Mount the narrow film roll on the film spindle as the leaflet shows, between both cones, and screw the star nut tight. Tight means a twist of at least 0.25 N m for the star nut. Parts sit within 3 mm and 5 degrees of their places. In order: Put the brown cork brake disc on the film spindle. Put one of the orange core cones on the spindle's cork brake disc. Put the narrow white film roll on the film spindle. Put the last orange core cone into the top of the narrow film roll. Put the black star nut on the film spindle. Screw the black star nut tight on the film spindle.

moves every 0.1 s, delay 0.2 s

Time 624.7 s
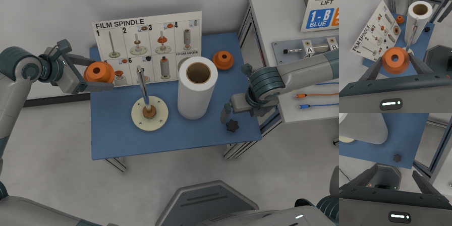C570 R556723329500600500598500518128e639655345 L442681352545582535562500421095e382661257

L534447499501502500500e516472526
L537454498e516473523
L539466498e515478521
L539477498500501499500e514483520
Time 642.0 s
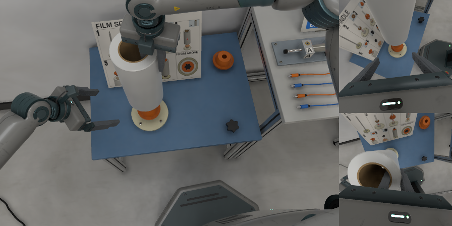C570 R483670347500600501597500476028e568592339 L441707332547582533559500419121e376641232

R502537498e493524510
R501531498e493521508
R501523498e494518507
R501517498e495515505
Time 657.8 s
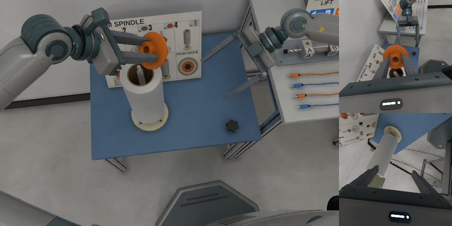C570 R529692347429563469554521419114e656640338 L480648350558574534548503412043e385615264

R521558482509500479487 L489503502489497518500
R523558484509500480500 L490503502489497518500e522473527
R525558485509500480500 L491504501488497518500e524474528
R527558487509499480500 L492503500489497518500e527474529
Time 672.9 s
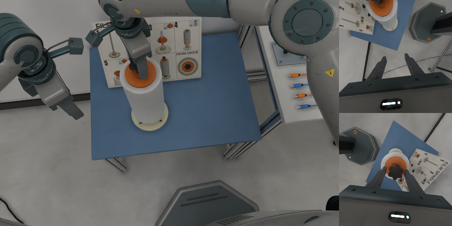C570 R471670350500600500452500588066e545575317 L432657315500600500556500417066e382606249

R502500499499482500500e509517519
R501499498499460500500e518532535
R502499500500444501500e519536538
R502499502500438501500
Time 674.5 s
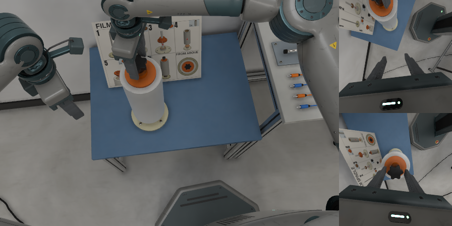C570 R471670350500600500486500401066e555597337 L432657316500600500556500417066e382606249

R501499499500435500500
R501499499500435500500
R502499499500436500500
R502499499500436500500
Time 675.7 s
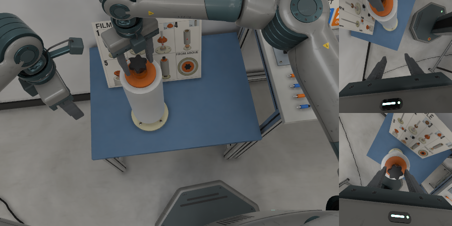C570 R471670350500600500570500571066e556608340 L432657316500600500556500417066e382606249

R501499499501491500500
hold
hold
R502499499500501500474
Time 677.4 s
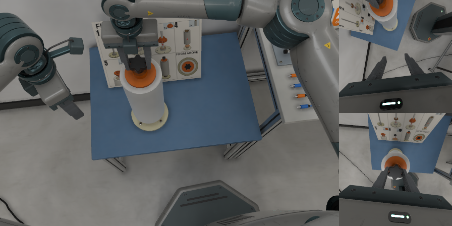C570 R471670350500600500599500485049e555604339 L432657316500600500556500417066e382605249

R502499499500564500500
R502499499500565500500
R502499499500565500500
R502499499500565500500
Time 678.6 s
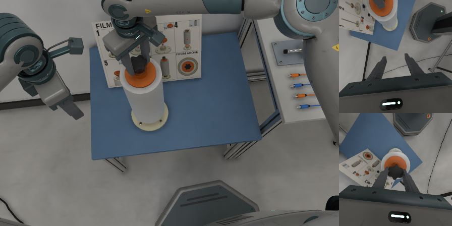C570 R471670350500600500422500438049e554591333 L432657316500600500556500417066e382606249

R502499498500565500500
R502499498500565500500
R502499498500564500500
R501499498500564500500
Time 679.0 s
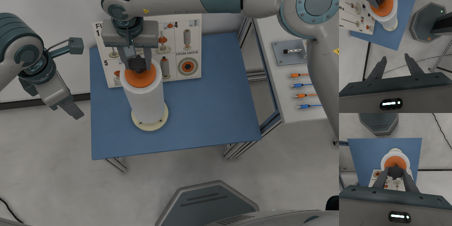C570 R471670350500600500403500523049e552585329 L432657316500600500556500417066e382606249

R501499498500564500500
R501499498500549500500
R501499498500527500500
hold
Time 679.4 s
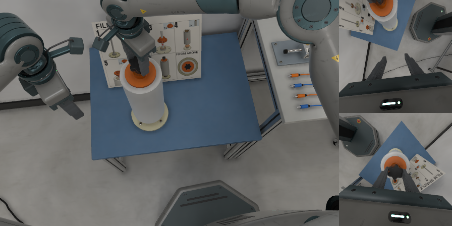C570 R471670350500600500440500580049e550581325 L432657316500600500556500417066e382606249

hold
hold
R501499498499499500517
hold
R502499499500500500500
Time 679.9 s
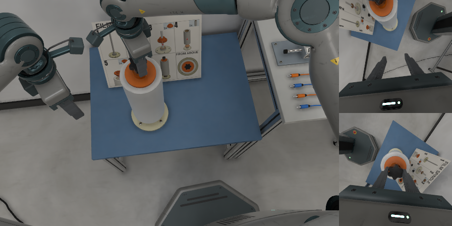C570 R471670350500600500453500588049e549580323 L432657316500600500556500417066e382606249

hold
R502499500500493500500
R501499499500473500500e504515512
R501499499500453500500
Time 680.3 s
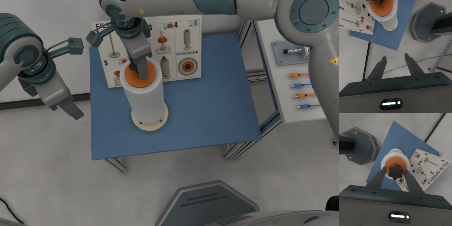C570 R471670350500600500452500588066e549580324 L432657315500600500556500417066e382606249

R501499500500440500500
R502499500500436500500
R502499499500436501500
R501498499500436501500
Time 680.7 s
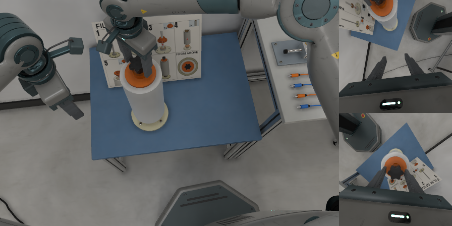C570 R471670350500600500417501556066e551584328 L432657316500600500556500417066e382606249

R501499499500436500500
R501499499500435500500
R502500499500435500500
R501499499500436501500
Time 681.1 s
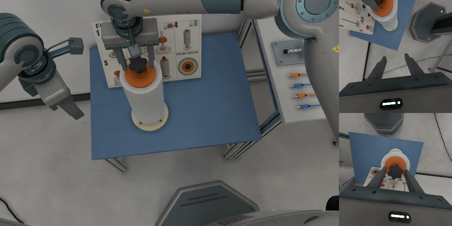C570 R471670350500600500402500480066e554590333 L432657316500600500556500417066e382606249

R501499499500436500500
R501499499500436500500e499512504
R501499499500435500500
R502499499500435500500
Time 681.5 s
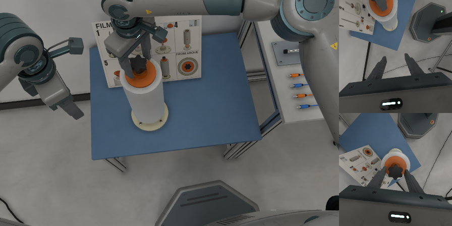C570 R471670350500600500456500410066e555597336 L432657316500600500556500417066e382606249

R502499498500435500500
R502499499500436500500
R502499499500436500500
R501499499500436500500
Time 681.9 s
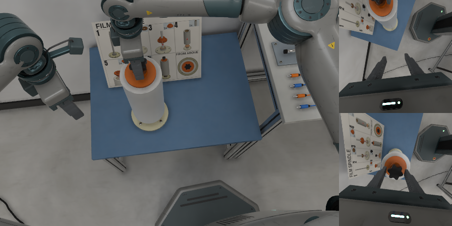C570 R471670350500600500534500406066e555601338 L432657316500600500556500417066e382606249

R501499499500436500500
R501500499500436500500e497508501
R502499499500437500500
R501499499500437500500e497505500
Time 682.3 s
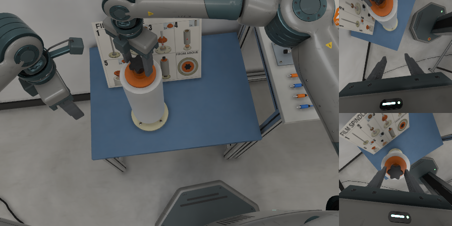C570 R471670350500600500587500450066e556604339 L432657316500600500556500417066e382606249

R501499499500437500500
R501499499500436500500
R501499499500436500500
R502499499500441500500
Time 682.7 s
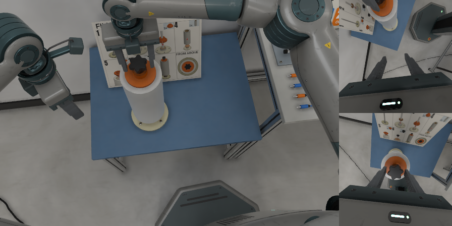C570 R471670350500600500593500536066e556607340 L432657316500600500556500417066e382606249

R501499499500460500500
hold
hold
hold
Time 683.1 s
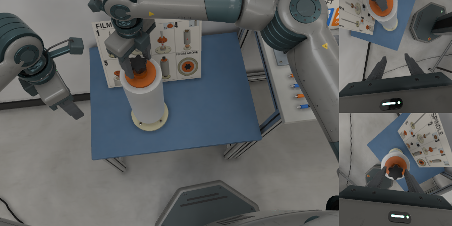C570 R471670350500600500556500583066e556609341 L432657316500600500556500417066e382606249

R502499499500500500474
hold
hold
hold
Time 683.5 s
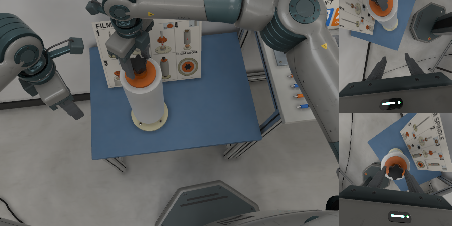C570 R471670350500600500552500585049e556609341 L432657316500600500556500417066e382606249

hold
R502499498500514500500
R502499498500536500500
R502499498500554500500
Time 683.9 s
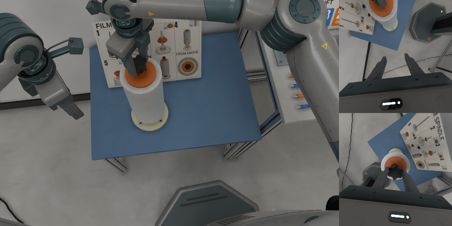C570 R471670350500600500553500585049e556609341 L432657316500600500556500417066e382606249

R502499498500562500500e497490496
R502499498500564500500
R502499498500565500500
R502499498500565500500
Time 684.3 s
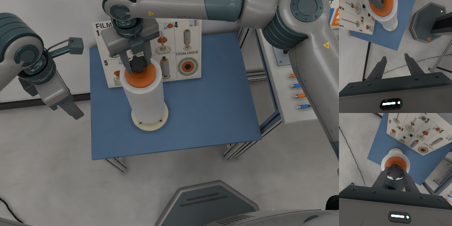C570 R471670350500600500596500527049e556605340 L432657316500600500556500417066e382606249

R501499498500565500500
R501499498500565500500
R501499498500565500500
R501499498500565500500
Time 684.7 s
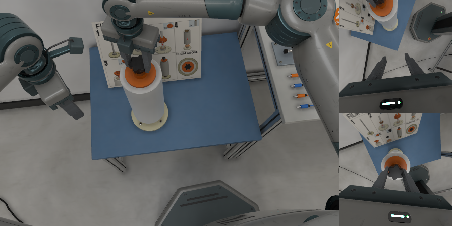C570 R471670350500600500591500459049e556603339 L432657316500600500556500417066e382606249

R502499498500565500500
R502499498500565500500e495487493
R502499499500565500500
R501499498500565500500
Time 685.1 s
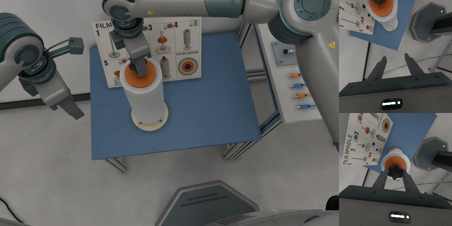C570 R471670350500600500523500403049e556598337 L432657316500600500556500417066e382606249

R501499499500565500500
R501499499500564500500
R501499499500564500500
R501499499500564500500
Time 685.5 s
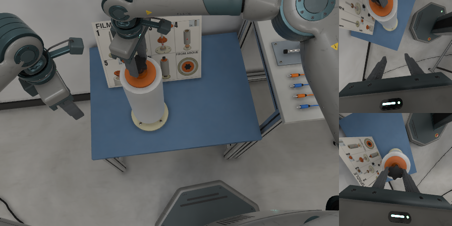C570 R471670350500600500445500416049e555593334 L432657316500600500556500417066e382606249

R501499499500565500500
R501499499500565500500e492487489
R501499499500565500500
R501499499500564500500
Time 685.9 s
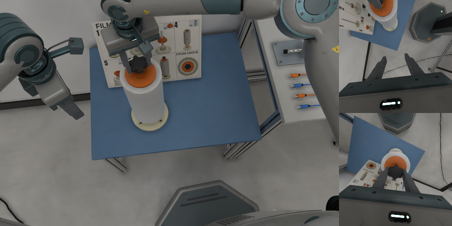C570 R471670350500600500404500471049e553590332 L432657316500600500556500417066e382606249

R502499499500564500500
R502499499500565500500
R502499499500565500500e489487485
R502499499500551500500
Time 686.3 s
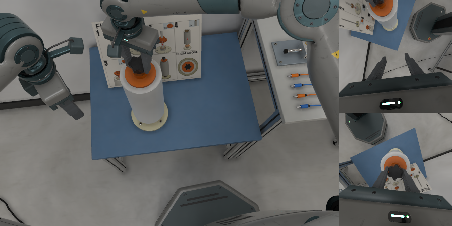C570 R471670350500600500418500558049e551583327 L432657316500600500556500417066e382606249

R501499499500529500500
hold
hold
hold
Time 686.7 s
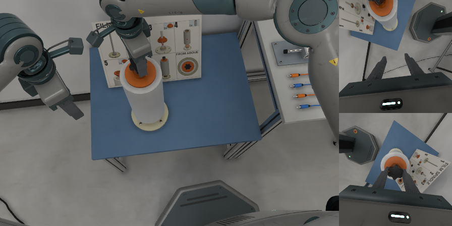C570 R471670350500600500452500588049e549580323 L432657315500600500556500417066e382606249

R502499499500500500517
hold
hold
hold
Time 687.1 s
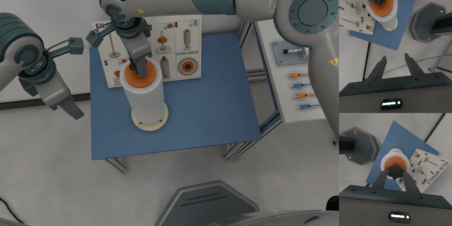C570 R471670350500600500452500588066e549580323 L432657316500600500556500417066e382606249

hold
R501499498500486500500e503513510
R501499499500464500500
R501499499500446501500
R502499500500438501500
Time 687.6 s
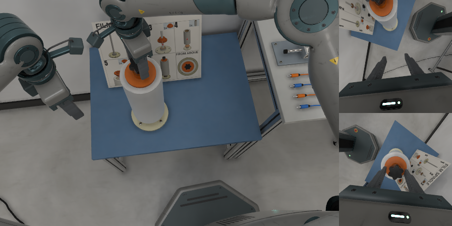C570 R471670350500600500438501579066e550582326 L432657315500600500556500417066e382606249

R502499499500436500500
R501499499500435500500
R501499499500435500500
R501499499500436500500
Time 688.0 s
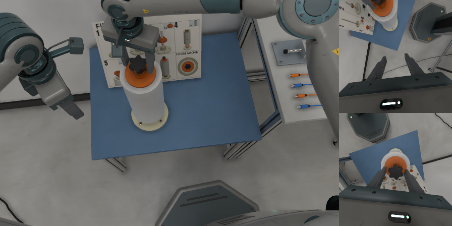C570 R471670350500600500401500512066e553588331 L432657316500600500556500417066e382606249

R501499499500436501500
R501499499500436501500
R502499499500435500500
R502499499500435500500
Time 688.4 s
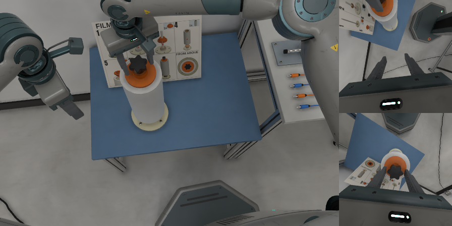C570 R471670350500600500423500437066e555594335 L432657316500600500556500417066e382606249

R501499499500436500500
R501500499500436500500e499513504
R501500499500436500500
R501499499500435500500
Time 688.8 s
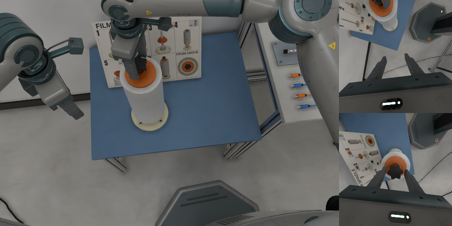C570 R471670350500600500492500400066e555599337 L432657316500600500556500417066e382606249

R502499499500435500500
R502499499500436501500
R502499499500436500500
R501499499500436500500
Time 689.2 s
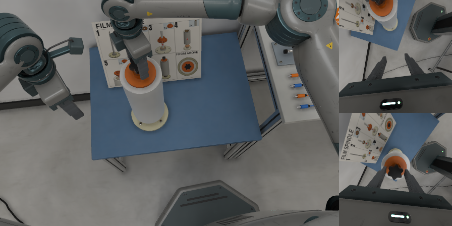C570 R471670350500600500559500419066e555602338 L432657316500600500556500417066e382606249

R501499499500436500500e496505500
R501499499500437500500
R501499499500437500500
R501499499500437500500
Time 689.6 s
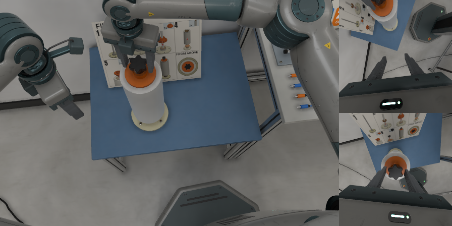C570 R471670350500600500600500496066e556605339 L432657316500600500556500417066e382606249

R501499499500436500500
R502499499500436500500
R502499498500448500500
R502499499500469500500
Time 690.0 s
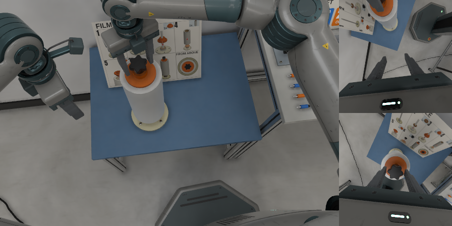C570 R471670350500600500573500568066e556609340 L432657316500600500556500417066e382606249

hold
hold
hold
R501499499501500500474
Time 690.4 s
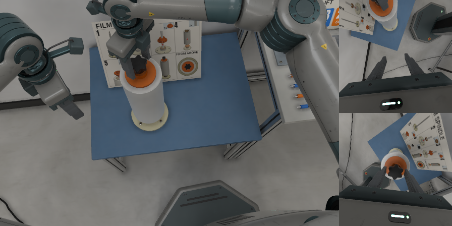C570 R471670350500600499552500585066e556610341 L432657316500600500556500417066e382606249

hold
hold
hold
R501499499500504500500
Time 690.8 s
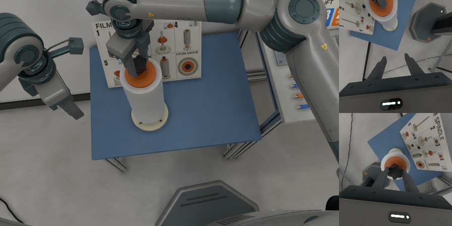C570 R471670350500600500552500585049e556610341 L432657316500600500556500417066e382606249

R501499499500522500500e498494497
R501499499500544500500
R501499499500559500500
R501499499500564500500
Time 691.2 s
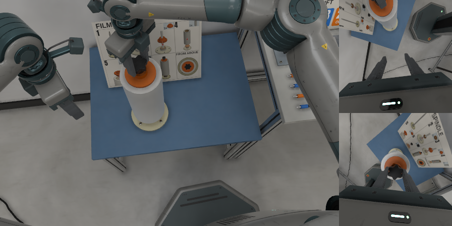C570 R471670350500600500571500571049e556608340 L432657316500600500556500417066e382606249

R501499499500564500500
R501499499500564500500
R502499499500564500500
R502499499500565500500
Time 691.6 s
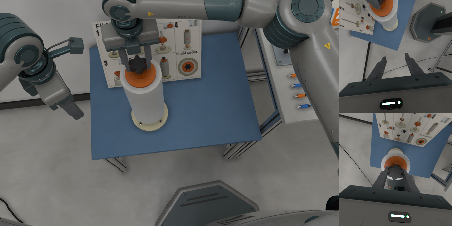C570 R471670350500600500600500499049e556605339 L432657316500600500556500417066e382606249

R502499499500565500500
R502499499500565500500
R502499499500564500500e496490495
R502499499500564500500
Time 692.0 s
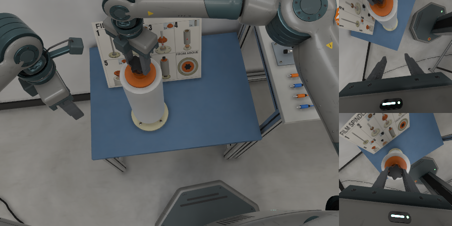C570 R471670350500600500568500427049e556602338 L432657316500600500556500417066e382606249

R502499499500565500500
R502499499500565500500
R502499499500565500500e494487492
R502499498500564500500
